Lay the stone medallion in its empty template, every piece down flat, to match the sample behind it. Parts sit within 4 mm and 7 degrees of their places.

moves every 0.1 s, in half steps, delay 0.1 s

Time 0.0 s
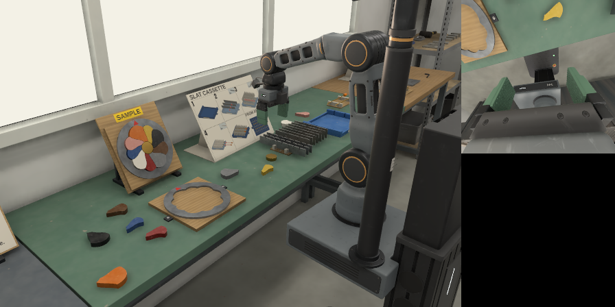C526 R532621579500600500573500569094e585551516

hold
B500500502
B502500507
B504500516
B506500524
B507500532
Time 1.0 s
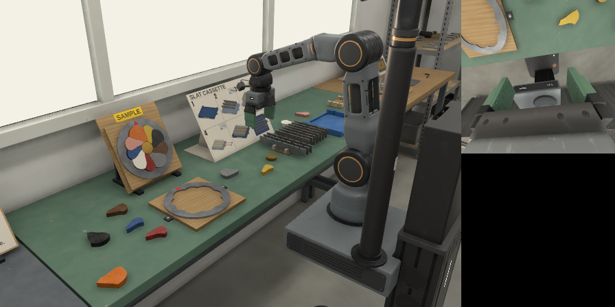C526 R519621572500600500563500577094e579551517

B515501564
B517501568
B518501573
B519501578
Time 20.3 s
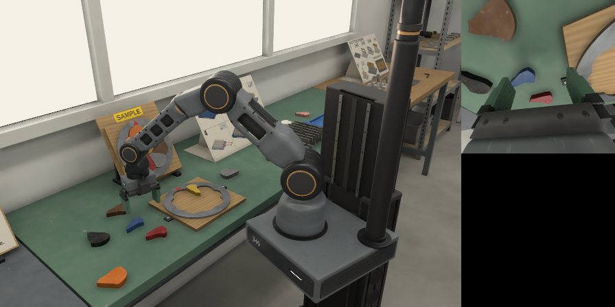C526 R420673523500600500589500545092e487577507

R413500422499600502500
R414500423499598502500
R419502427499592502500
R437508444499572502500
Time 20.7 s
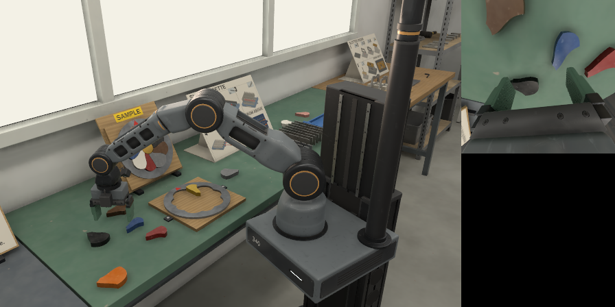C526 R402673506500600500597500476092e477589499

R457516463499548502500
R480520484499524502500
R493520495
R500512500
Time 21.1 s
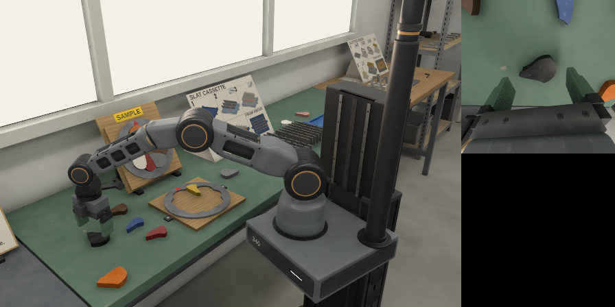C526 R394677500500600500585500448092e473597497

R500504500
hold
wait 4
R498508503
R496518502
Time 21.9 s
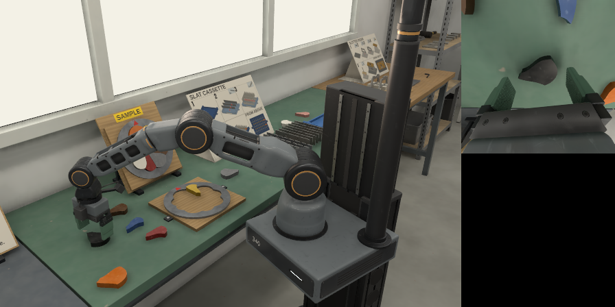C526 R394678500500600500586500448092e473597497

R496526502
R497526501
R500518500
R500512500500500500465
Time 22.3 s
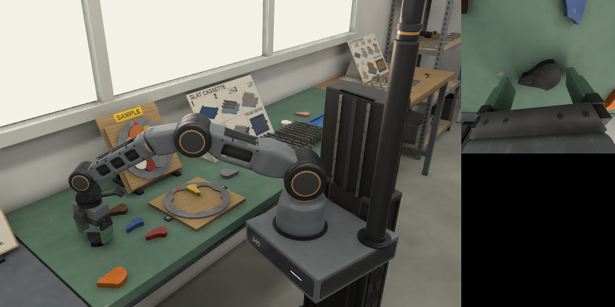C526 R393682500500600500586500448092e472600497

hold
R500502500
hold
hold
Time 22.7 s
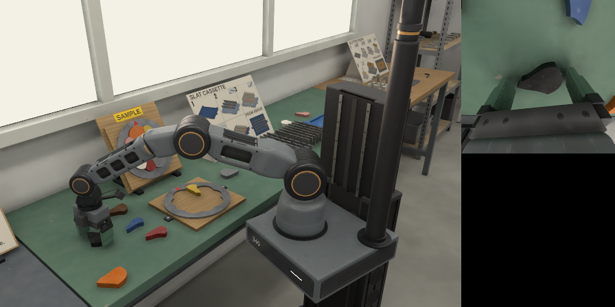C526 R393684500500600500586500448089e472601497

hold
hold
hold
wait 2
R500488500
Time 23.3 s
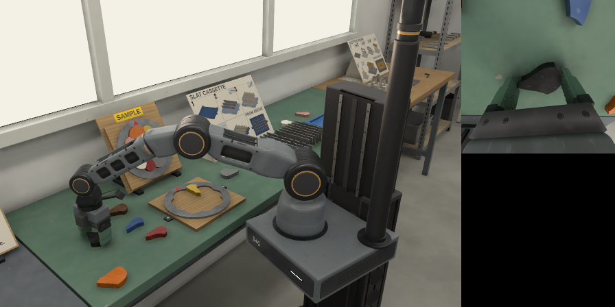C526 R393684500500600500586500448076e472601497

R502472501
R510450507500494500500
R523436516500484500500
R545448536500466500500
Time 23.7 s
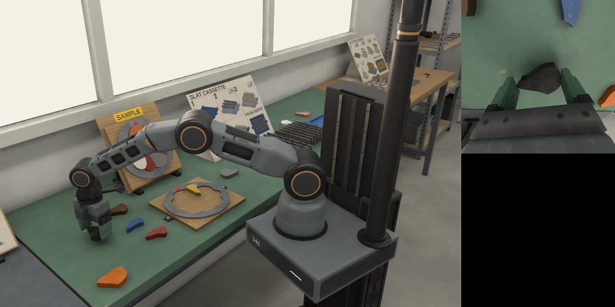C526 R395677501499600500587500451076e473597498

R572472557500446500500
R591490573501432498500
R599494579501424498500
R602498578501422498500
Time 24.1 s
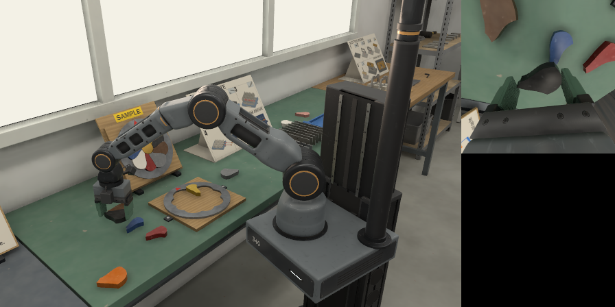C526 R413671515499600500600501497076e485578504

R602500581501422498500
R602500581501422498500
R602500581501422498500
R602500581501422498500
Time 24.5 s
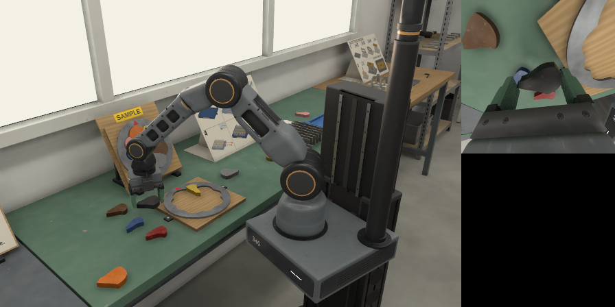C526 R434671532500600499586501551076e497569511

R604500582501422498500
R603500584501422498500
R601498582501422498500
R598498580501424498500
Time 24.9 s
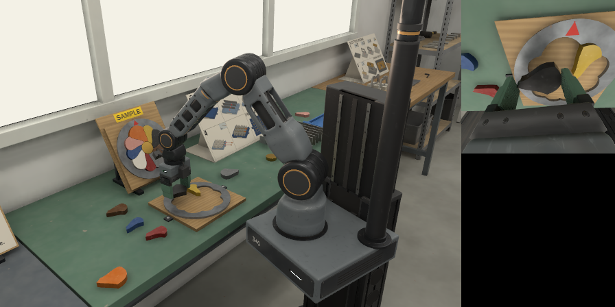C526 R453671547500600499551501586076e505564516

R592502574503428499500
R572510557503444499500
R549516539501464498500
R522520520501482498500
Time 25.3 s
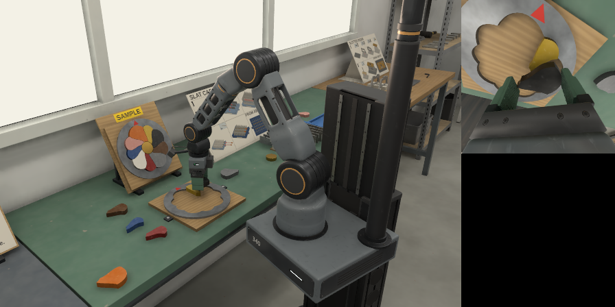C526 R470672560500600499508501600076e514562521

R509520508
R502512501
hold
hold
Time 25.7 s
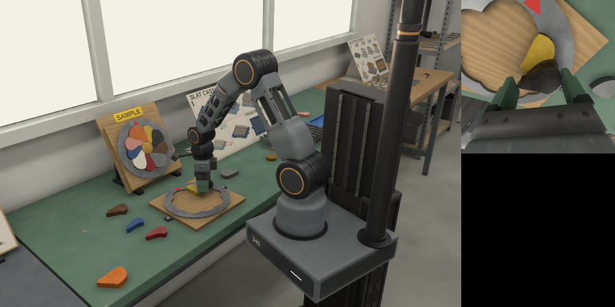C526 R472676562500600500503500600076e513563524

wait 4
R500500500
R500502500
R502504501
R500506500
R501506498
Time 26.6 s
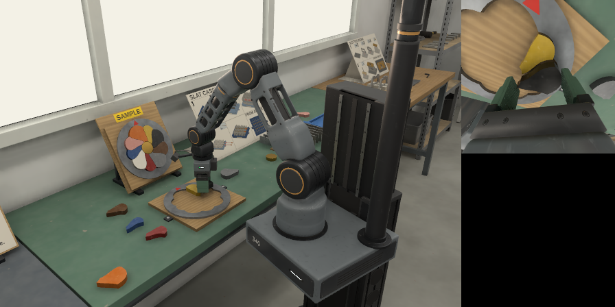C526 R472676562500600500503500600076e513563524

R500506500
R500504500
R497506498
R498506496
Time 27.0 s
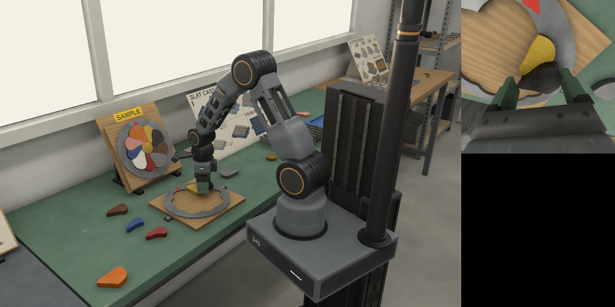C526 R472678562500600500503500600076e513564525

R498506499
R500504500
R500504500
R500506500
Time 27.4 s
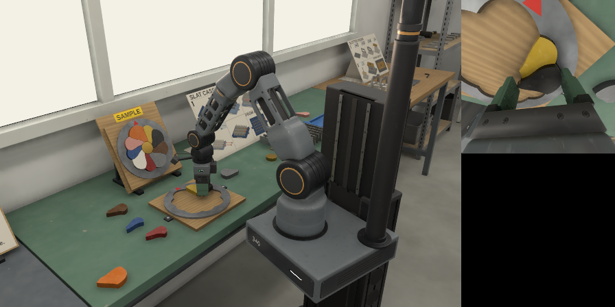C526 R471679562500600500503500600076e512564525

R500506500
R501504503
R502504501
hold
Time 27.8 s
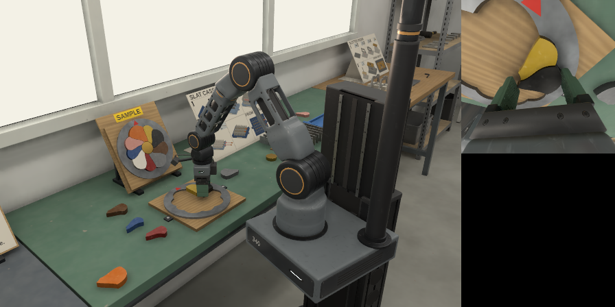C526 R472680562500600500503500600076e511565526

hold
hold
R500500500500498500510
R500500500500498500506
R498500499500500500500
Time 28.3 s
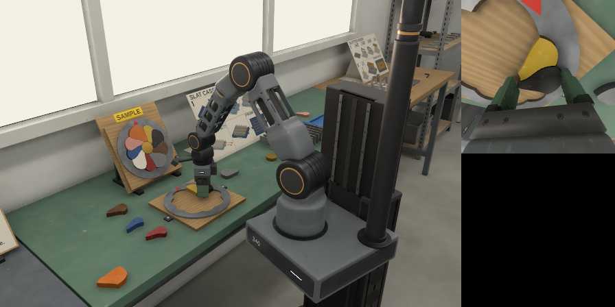C526 R472681562500600500503500600076e511565526

hold
R500500500
hold
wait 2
R500488500
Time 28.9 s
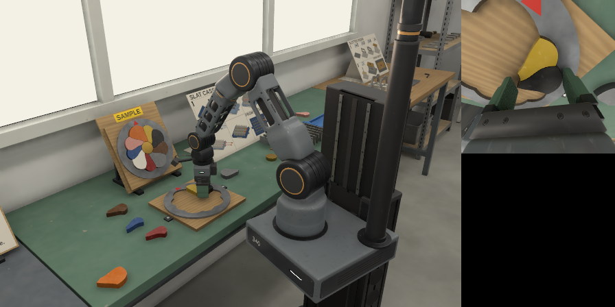C526 R472681562500600500503500600082e511565526

R498474496500502500487
R493466483500510500500
R482466463500520500500
R466478433500538500500
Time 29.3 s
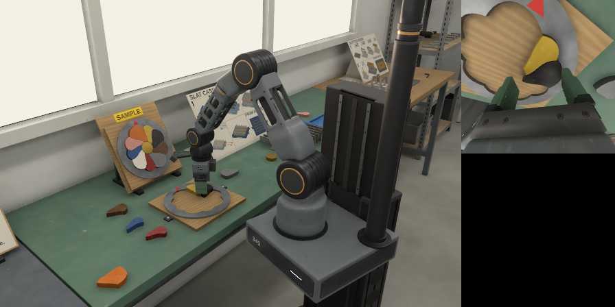C526 R470675560500600500508500600073e513563523

R453492406500554500500
R446500389500564500500
R443502385497568501500
R443500382497568501500
